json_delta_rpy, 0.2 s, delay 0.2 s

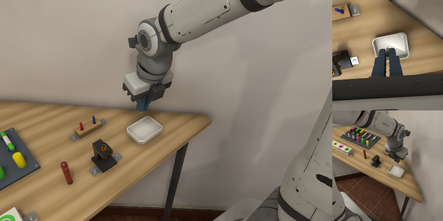R 473 45 105, 21 2 -98, 8 -100 0, 6. Camera 77 282 523, 57 -46 -68, -55 -83 10

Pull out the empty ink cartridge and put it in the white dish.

{"arm": {"position": {"x": 0.4, "y": -0.1, "z": -6.9}, "rotation": {"roll": -0.2, "pitch": -0.5, "yaw": -0.3}, "grip": 0.00}}
